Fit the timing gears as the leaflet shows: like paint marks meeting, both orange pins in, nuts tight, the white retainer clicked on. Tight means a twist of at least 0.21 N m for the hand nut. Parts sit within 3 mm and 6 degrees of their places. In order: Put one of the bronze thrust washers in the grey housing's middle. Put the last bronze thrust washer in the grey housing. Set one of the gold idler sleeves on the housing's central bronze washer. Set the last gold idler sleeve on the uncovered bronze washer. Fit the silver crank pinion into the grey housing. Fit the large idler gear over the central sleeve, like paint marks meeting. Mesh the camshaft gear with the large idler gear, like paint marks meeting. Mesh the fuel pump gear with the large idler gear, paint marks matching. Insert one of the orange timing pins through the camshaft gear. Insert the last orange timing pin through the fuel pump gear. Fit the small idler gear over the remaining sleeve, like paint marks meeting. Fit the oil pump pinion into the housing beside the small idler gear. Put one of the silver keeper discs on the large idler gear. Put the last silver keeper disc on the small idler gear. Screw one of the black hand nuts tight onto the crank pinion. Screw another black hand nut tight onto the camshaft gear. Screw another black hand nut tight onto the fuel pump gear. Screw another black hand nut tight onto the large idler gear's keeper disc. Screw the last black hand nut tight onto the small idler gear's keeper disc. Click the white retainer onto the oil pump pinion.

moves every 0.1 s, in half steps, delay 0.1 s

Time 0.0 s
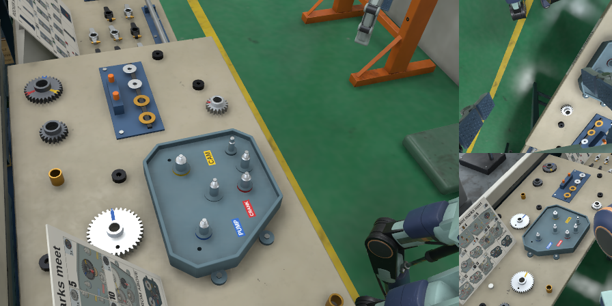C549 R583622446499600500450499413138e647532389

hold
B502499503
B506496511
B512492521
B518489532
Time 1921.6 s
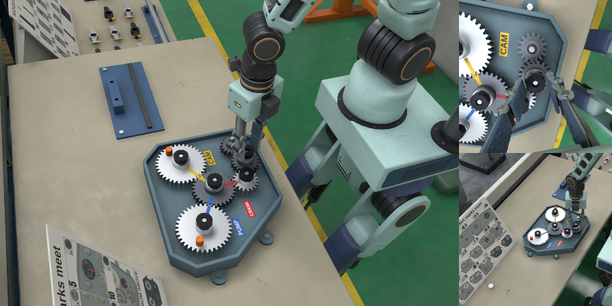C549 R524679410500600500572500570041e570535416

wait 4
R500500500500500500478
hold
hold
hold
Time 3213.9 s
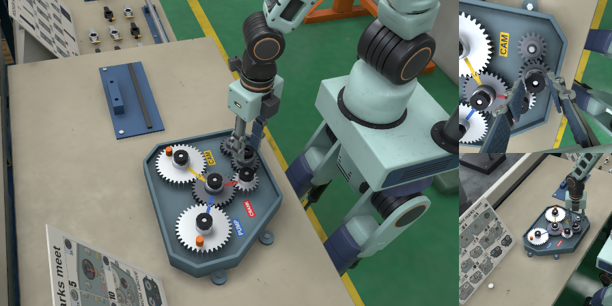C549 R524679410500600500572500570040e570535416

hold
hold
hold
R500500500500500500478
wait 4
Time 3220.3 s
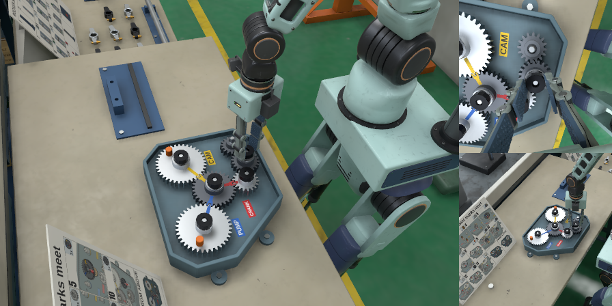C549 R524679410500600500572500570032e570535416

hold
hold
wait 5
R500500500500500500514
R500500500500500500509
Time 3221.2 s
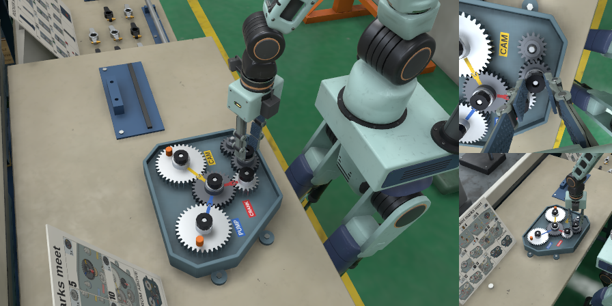C549 R524679410500600500572500570031e570535416

hold
hold
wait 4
R500500500500500500478
hold
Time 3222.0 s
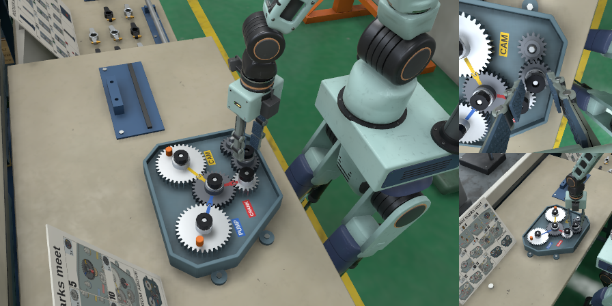C549 R524679410500600500572500570041e570535416

hold
hold
hold
hold
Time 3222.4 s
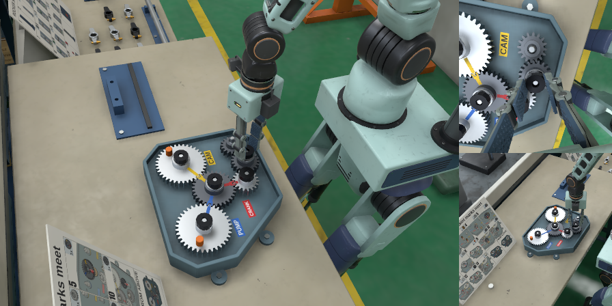C549 R524679410500600500572500570032e570535416

hold
hold
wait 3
R500500500500500500515
R500500500500500500509
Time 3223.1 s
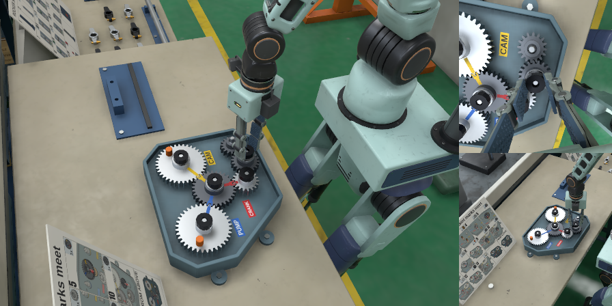C549 R524679410500600500572500570031e570535416

hold
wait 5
R500500500500500500478
hold
hold
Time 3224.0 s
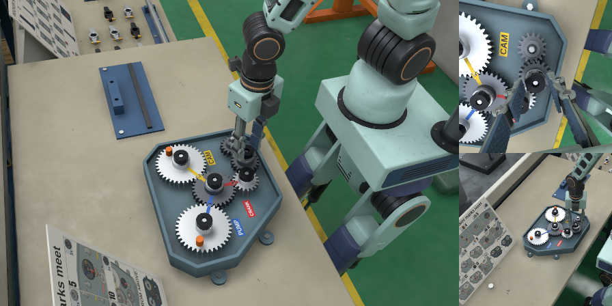C549 R524679410500600500572500570040e570535416

hold
hold
hold
hold
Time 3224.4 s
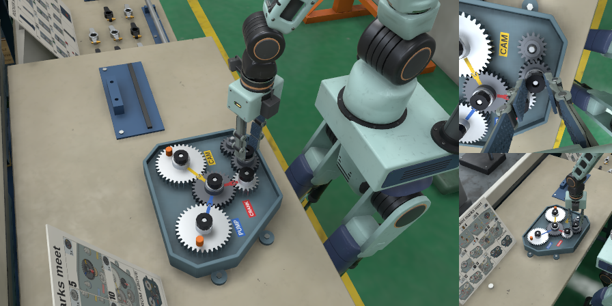C549 R524679410500600500572500570031e570535416

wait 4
R500500500500500500514
R500500500500500500509
hold
hold
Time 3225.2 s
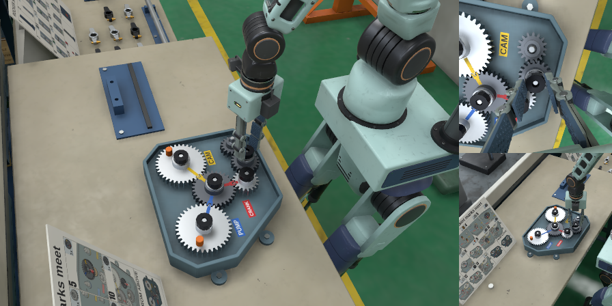C549 R524679410500600500572500570038e570535416

hold
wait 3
R500500500500500500478
hold
hold
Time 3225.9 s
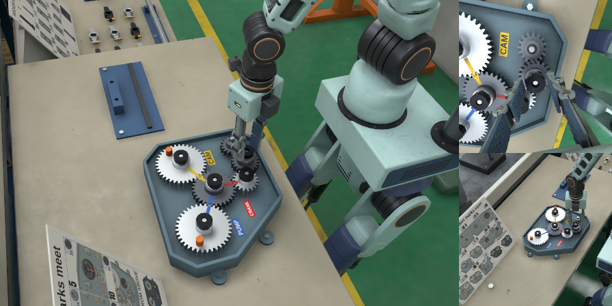C549 R524679410500600500572500570036e570535416

hold
hold
hold
hold
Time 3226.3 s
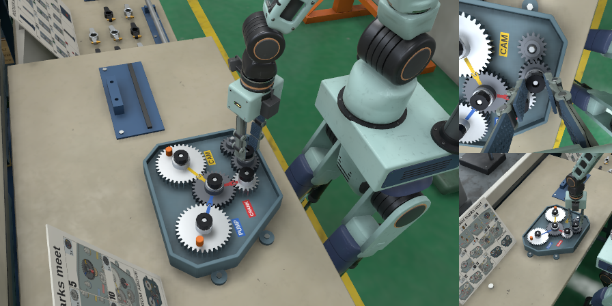C549 R524679410500600500572500570031e570535416

hold
hold
hold
hold
R500500500500500500514
R500500500500500500509
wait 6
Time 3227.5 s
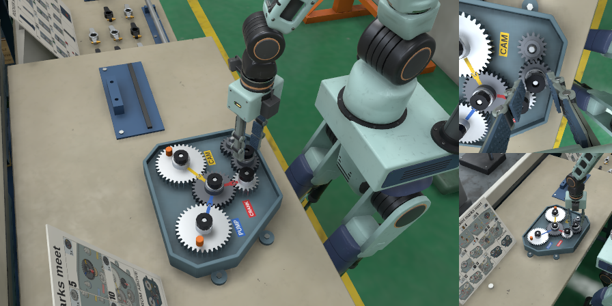C549 R524679410500600500572500570040e570535416

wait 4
R500500500500500500478
hold
hold
hold
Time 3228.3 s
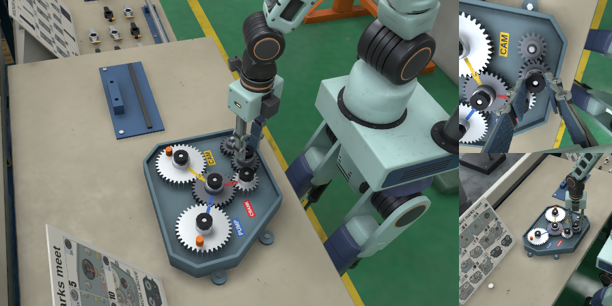C549 R524679410500600500572500570032e570535416

hold
hold
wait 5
R500500500500500500515
R500500500500500500509
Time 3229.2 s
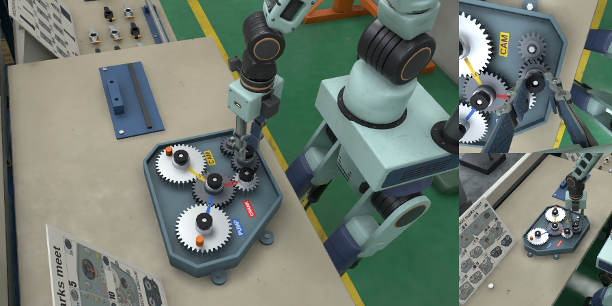C549 R524679410500600500572500570031e570535416

hold
hold
hold
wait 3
R500500500500500500478
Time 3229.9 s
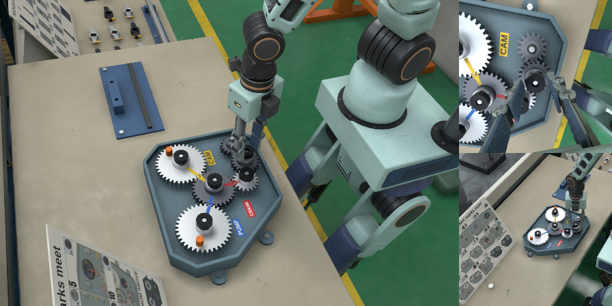C549 R524679410500600500572500570041e570535416

hold
hold
hold
hold
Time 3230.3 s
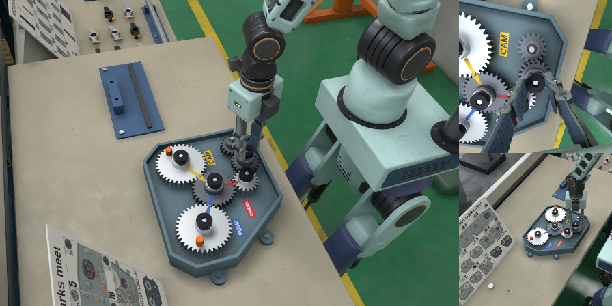C549 R524679410500600500572500570032e570535416

hold
hold
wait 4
R500500500500500500515
R500500500500500500509
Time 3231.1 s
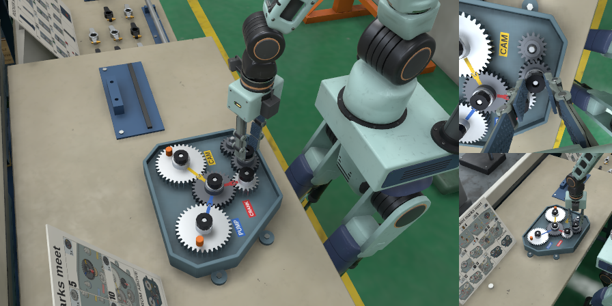C549 R524679410500600500572500570031e570535416

hold
hold
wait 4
R500500500500500500478
hold
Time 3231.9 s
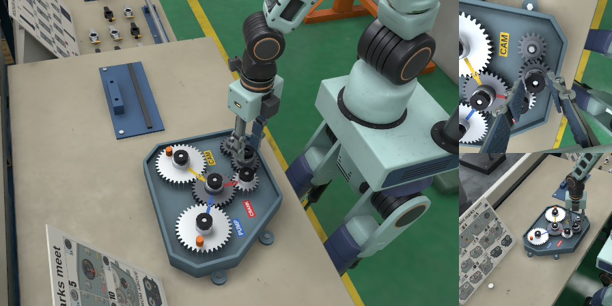C549 R524679410500600500572500570040e570535416

hold
hold
hold
hold
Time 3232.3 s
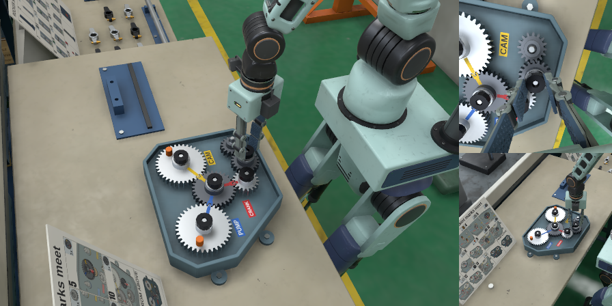C549 R524679410500600500572500570032e570535416

hold
hold
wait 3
R500500500500500500514
R500500500500500500509
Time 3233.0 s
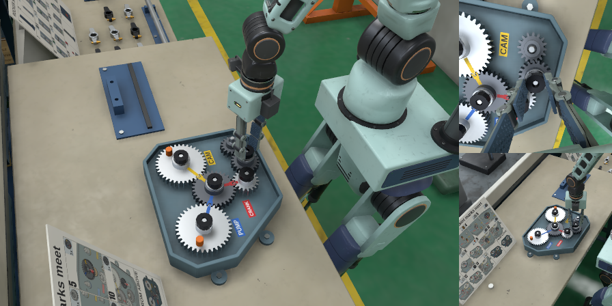C549 R524679410500600500572500570032e570535416

hold
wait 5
R500500500500500500478
hold
hold
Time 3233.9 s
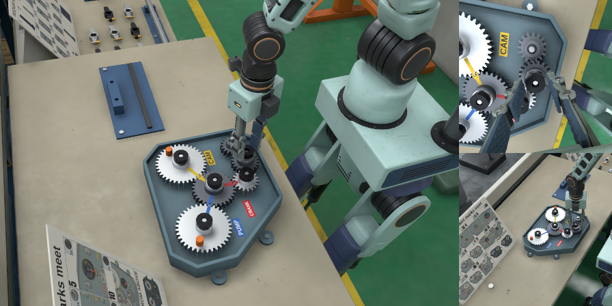C549 R524679410500600500572500570040e570535416

hold
hold
hold
hold
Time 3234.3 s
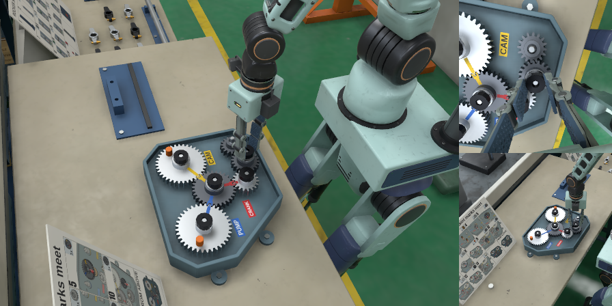C549 R524679410500600500572500570031e570535416

hold
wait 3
R500500500500500500515
R500500500500500500509
hold
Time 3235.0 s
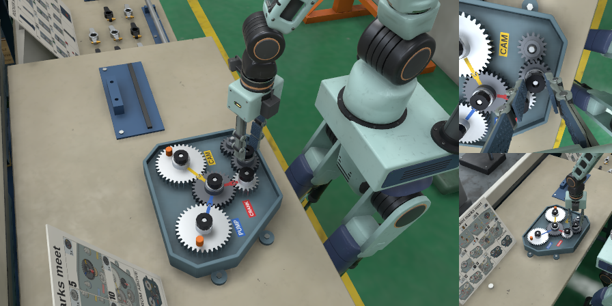C549 R524679410500600500572500570038e570535416

hold
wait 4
R500500500500500500478
hold
hold
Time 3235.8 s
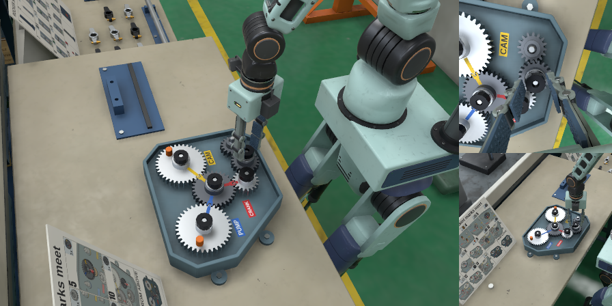C549 R524679410500600500572500570036e570535416

hold
hold
hold
hold
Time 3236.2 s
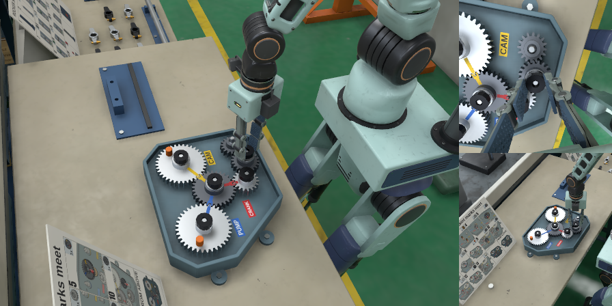C549 R524679410500600500572500570031e570535416

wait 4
R500500500500500500514
R500500500500500500509
hold
hold
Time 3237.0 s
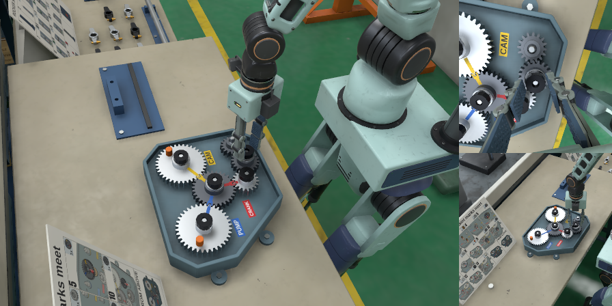C549 R524679410500600500572500570041e570535416

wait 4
R500500500500500500478
hold
hold
hold
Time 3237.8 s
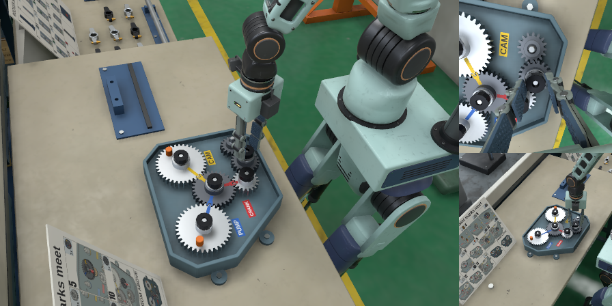C549 R524679410500600500572500570032e570535416

hold
hold
hold
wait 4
R500500500500500500514
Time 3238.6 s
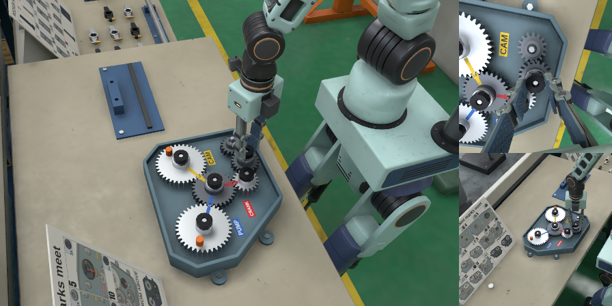C549 R524679410500600500572500570031e570535416

R500500500500500500509
hold
hold
hold
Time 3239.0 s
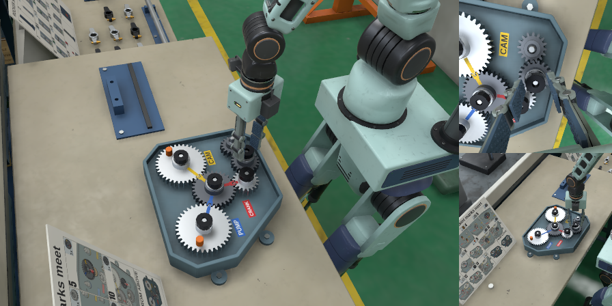C549 R524679410500600500572500570040e570535416

hold
hold
hold
R500500500500500500478
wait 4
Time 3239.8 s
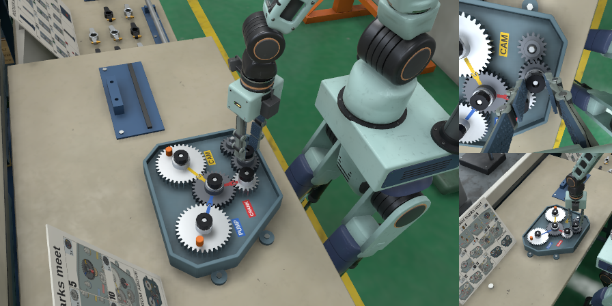C549 R524679410500600500572500570032e570535416

hold
hold
hold
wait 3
R500500500500500500514
